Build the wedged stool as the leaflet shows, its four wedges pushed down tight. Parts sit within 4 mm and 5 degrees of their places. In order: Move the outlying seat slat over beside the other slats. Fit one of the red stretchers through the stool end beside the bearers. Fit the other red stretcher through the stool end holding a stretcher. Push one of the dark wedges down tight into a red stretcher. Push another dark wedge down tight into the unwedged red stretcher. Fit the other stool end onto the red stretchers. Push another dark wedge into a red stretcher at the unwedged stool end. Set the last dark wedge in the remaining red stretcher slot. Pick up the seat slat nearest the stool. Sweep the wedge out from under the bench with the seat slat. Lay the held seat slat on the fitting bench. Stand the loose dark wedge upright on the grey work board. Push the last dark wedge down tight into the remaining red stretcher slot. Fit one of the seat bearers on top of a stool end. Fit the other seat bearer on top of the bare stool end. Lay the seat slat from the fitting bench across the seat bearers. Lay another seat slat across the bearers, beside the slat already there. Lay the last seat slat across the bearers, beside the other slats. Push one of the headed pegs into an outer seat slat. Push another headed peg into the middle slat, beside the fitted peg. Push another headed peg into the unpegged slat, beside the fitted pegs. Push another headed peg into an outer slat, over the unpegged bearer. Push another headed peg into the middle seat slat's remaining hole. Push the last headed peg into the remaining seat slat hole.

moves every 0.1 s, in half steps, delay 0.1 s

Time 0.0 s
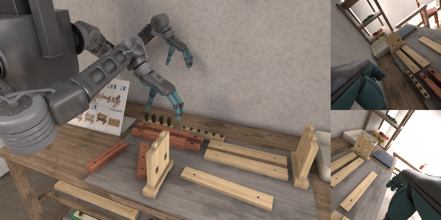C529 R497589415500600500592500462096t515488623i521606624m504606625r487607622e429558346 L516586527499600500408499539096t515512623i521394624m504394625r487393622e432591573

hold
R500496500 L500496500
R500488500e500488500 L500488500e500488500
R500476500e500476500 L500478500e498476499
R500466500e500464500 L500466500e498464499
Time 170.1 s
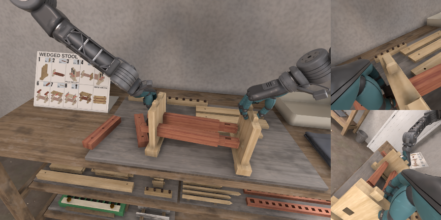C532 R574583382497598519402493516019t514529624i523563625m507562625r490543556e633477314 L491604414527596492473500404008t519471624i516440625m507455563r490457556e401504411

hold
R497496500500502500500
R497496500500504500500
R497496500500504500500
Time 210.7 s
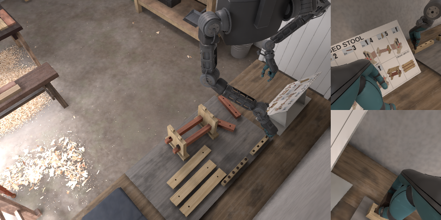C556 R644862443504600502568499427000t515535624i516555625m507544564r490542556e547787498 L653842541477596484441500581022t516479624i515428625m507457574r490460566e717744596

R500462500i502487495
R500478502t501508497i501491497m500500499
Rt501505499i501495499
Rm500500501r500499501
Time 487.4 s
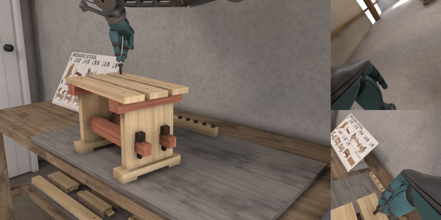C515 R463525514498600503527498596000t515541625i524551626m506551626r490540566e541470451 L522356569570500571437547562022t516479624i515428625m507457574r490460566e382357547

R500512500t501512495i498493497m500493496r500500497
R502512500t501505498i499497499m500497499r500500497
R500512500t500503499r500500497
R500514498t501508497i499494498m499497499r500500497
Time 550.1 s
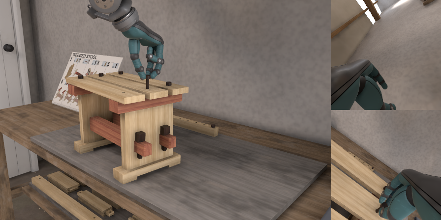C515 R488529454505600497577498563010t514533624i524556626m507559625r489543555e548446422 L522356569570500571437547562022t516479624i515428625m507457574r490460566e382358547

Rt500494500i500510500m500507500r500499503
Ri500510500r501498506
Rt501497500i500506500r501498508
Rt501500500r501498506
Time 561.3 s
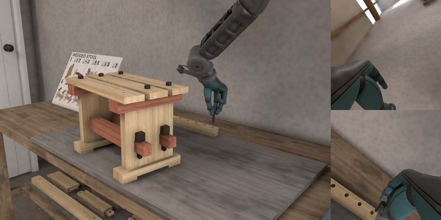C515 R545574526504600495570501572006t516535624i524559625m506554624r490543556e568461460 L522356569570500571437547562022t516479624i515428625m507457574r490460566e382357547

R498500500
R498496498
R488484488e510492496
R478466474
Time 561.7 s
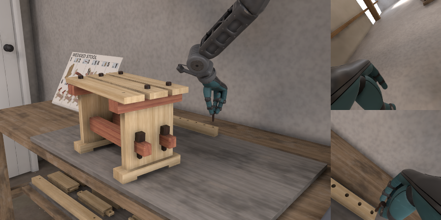C515 R544572525503600496570501572006t516535624i524559625m506554624r490543556e568460460 L522356569570500571437547562022t516479624i515428625m507457574r490460566e382357547

R466448458500502500500
R458434448
R452426442502502500500
R450422438502502498500e512470462
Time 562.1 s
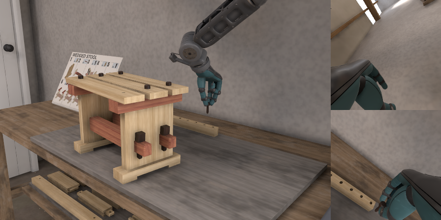C515 R534557513503600496571500571006t516535624i524559625m506554624r490543556e572454453 L522356569570500571437547562022t516479624i515428625m507457574r490460566e382358547

R446422436t499511496e510472464
R446420438502502500500e506472464
R448420438502502500500e502474462
R448422438502502500500e496476462
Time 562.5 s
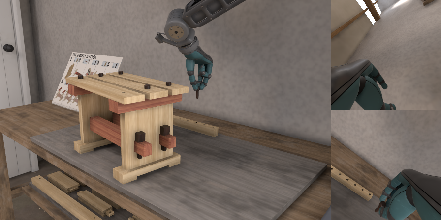C515 R525542502504600497572499570006t515535623i524559625m506554624r490543556e573449445 L522356569570500571437547562022t516479624i515428625m507457574r490460566e382358547

R446424436502502500500e490480462
R444426434e486482460
R440432430502502500500e476488458
R438442424502504500500e468490454
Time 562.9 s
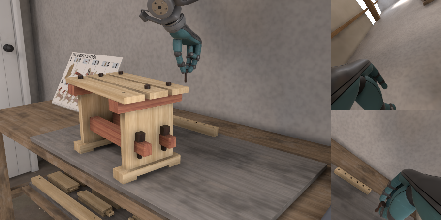C515 R513527488504600498573498569006t515535623i524559625m506554624r490543556e570445437 L522356569570500571437547562022t516479624i515428625m507457574r490460566e382358547

R431454418e458494452
R429466416502502500500e450496452
R427480414502504500500e444500454
R427488410502504500500e442500458
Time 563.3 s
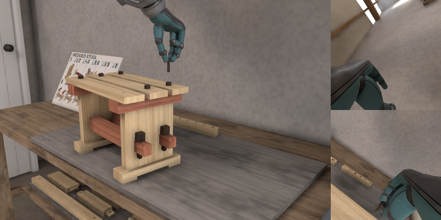C515 R499519471504600500574497567006t515535623i524559625m506554624r490543556e561444427 L522356569570500571437547562022t516479624i515428625m507457574r490460566e382358547

R427496410502504500500
R427500410
R427500414502504500500
R431500418
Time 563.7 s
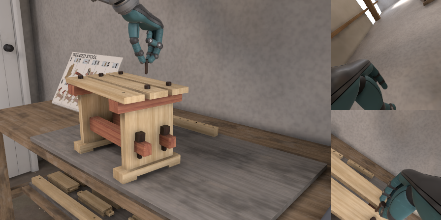C515 R484519453504600501576496565006t515535623i524559625m506554624r490543556e547443419 L522356569570500571437547562022t516479624i515428625m507457574r490460566e382358547

R444504430
R458512448500502502500
R476524470
R490530486
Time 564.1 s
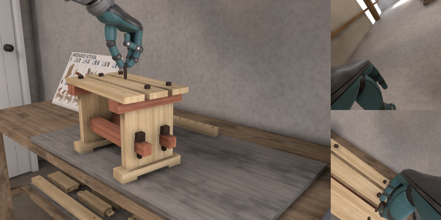C515 R475521441504600502577496563006t515535623i524559625m506554624r490543556e538443416 L522356569570500571437547562022t516479624i515428625m507457574r490460566e382358547

R498522498500500500500
hold
hold
R502500500
hold
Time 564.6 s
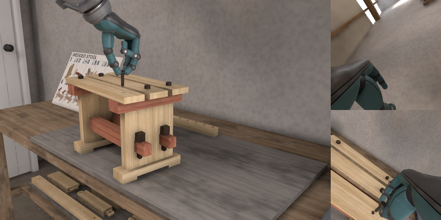C515 R474524441504600502577496563006t515535623i524559625m506554624r490543556e537444416 L522356569570500571437547562022t516479624i515428625m507457574r490460566e382358547

hold
R500506502
R500510502
R500512502
R500510500
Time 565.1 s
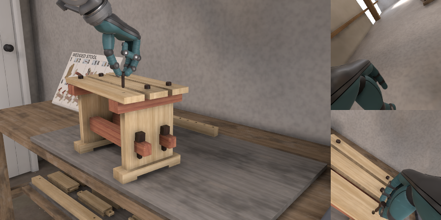C515 R474525441504600502577496563006t515535623i524559625m506554624r490543556e537445417 L522356569570500571437547562022t516479624i515428625m507457574r490460566e382358547

hold
R498502500
R498504500
R500506500
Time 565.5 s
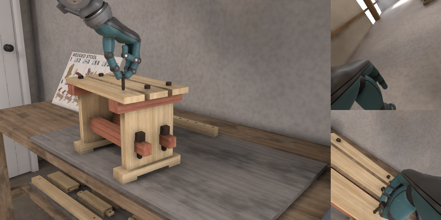C515 R474526441504600502577496563006t515535623i524559625m506554624r490543556e536445417 L522356569570500571437547562022t516479624i515428625m507457574r490460566e382358547

R500506500t499511497i499491497m500497499
R500506500
R500506500
R500506500
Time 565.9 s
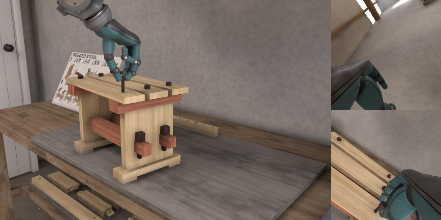C515 R474528441504600502577496563006t514535624i524558625m506554625r490543556e536446417 L522356569570500571437547562022t516479624i515428625m507457574r490460566e382358547

R500506500
hold
R500504500
Rt502511496m500496498
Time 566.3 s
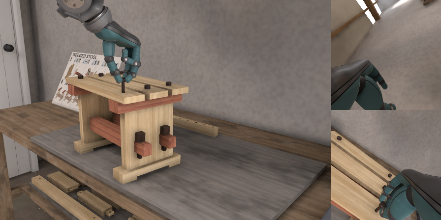C515 R474528441504600502577496563006t513535624i525558625m506554625r490543556e536446417 L522356569570500571437547562022t516479624i515428625m507457574r490460566e382358547

hold
hold
R502502502
Rt503511497
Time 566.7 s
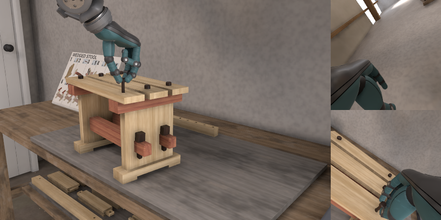C515 R474529441504600502577496563006t514535623i525558625m506554625r490543556e536446417 L522356569570500571437547562022t516479624i515428625m507457574r490460566e382358547

R502500504
R502500504
hold
hold
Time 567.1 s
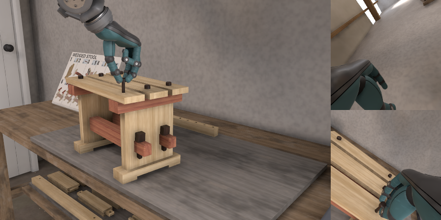C515 R475528442504600502577496563006t514535624i525558625m506554625r490543556e536446417 L522356569570500571437547562022t516479624i515428625m507457574r490460566e382358547

hold
R502502502
hold
R504500504
Rt504512497i497492497
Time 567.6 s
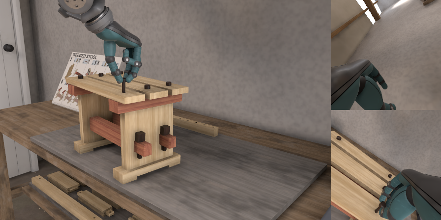C515 R475529442504600502577496563006t514535624i525558625m506554625r490543556e536446417 L522356569570500571437547562022t516479624i515428625m507457574r490460566e382358547

hold
hold
hold
hold
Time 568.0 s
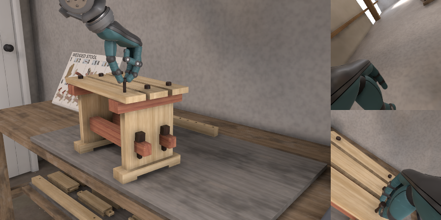C515 R475528442504600502577496563006t515535624i523558625m506553625r490543556e537446417 L522356569570500571437547562022t516479624i515428625m507457574r490460566e382358547

Rt502508498i499494498m500499500r500501500
Rt501504499i499497499
Rt500501500i500499500m500499500r500499500
Rt500498500i500502500m500502500r500499500
Rt500496500i500504500m500504500
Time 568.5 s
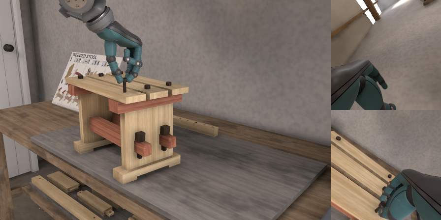C515 R475528442504600502577496563009t515533625i524560625m506554625r490542556e537446417 L522356569570500571437547562022t516479624i515428625m507457574r490460566e382358547

Rt500493500i500507500m500512500r500499502
Rm500512500r500499505
Rt500498500i500503500m500508500r500499506
Rr500499506
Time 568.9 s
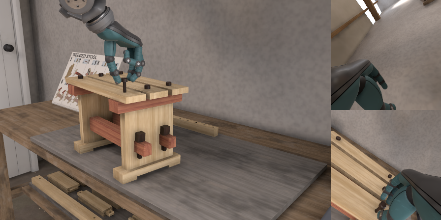C515 R475529442504600502577496563024t515527625i524566625m506566625r490541560e537446417 L522356569570500571437547562022t516479624i515428625m507457574r490460566e382358547

R500496500r500499505
R498488500r500499504
R498482500
R496482500
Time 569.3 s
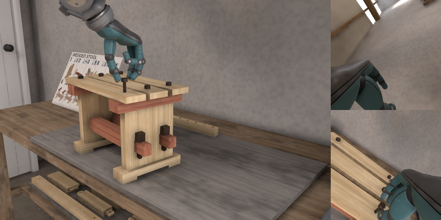C515 R475526443504600502577496563023t515528624i524566625m506566625r490540566e537445417 L522356569570500571437547562022t516479624i515428625m507457574r490460566e382358547

R498486500t500505500i500495500m500496500
R498490500
R500494500t500505500i500495500m500496500
Rt500505500i500495500m500496500
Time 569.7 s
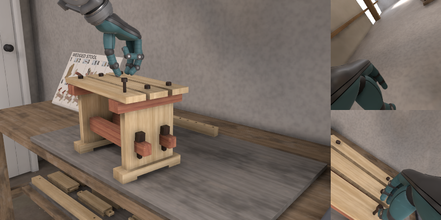C515 R475524443504600502577496563014t515532624i524561625m506563625r490540566e537444416 L522356569570500571437547562022t516479624i515428625m507457574r490460566e382358547

Rt500504500i500495500m500496500
Rt500504500i500495500m500496500
Rt500505500i500495500m500496500
Rt500505500i500495500m500496500
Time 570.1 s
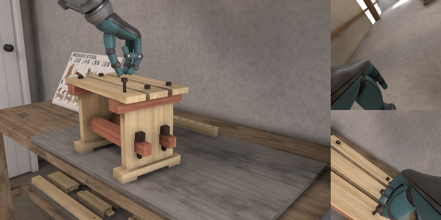C515 R475524443504600502577496563004t516537625i524555626m506558625r490540566e537444416 L522356569570500571437547562022t516479624i515428625m507457574r490460566e382358547

Rt499505500i500495500m500496500
R500502502t499504500m500496500
R498506502m500496500
R498512502t500503499i499497499m500499500
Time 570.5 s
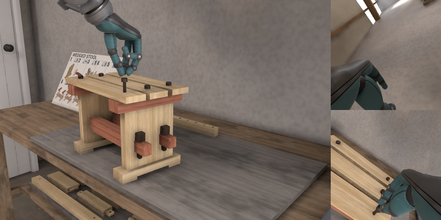C515 R474525443504600502577496563000t515542625i524551626m506553625r490540566e537445417 L522356569570500571437547562022t516479624i515428625m507457574r490460566e382358547

R498512500t501508497i499495498m500498498r500500499
R500512500t502513495i498493497m500496497r500500497e498510508
R500514500t502515494i498493497m500495497
R500516500i498492497r500500497
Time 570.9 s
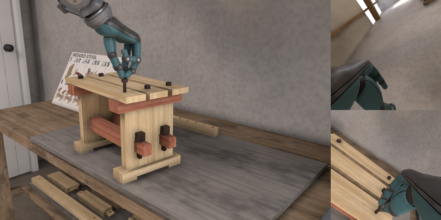C515 R474527443504600502577496563000t514544624i524550625m506552624r490540564e537446418 L522356569570500571437547562022t516479624i515428625m507457574r490460566e382357547

R500518500r500500497
R502520502
R502520502r500500497
R502516502r500501497
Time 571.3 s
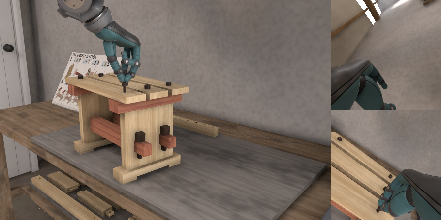C515 R474529442504600502577496563000t514545624i524549625m506552624r490540560e536447418 L522356569570500571437547562022t516479624i515428625m507457574r490460566e382357547

hold
R502508502r500501498
Rr500501498
hold
R502510502r500501499
R502512502r500501499
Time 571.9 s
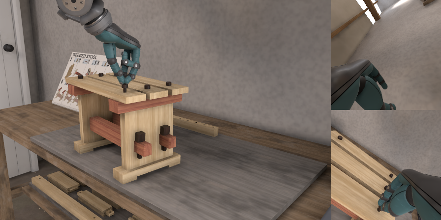C515 R474530442504600502577496563000t514545624i524549625m506552624r490542557e536447418 L522356569570500571437547562022t516479624i515428625m507457574r490460566e382357547

R502516502
R502518502
R502522502r500501500
R504520502
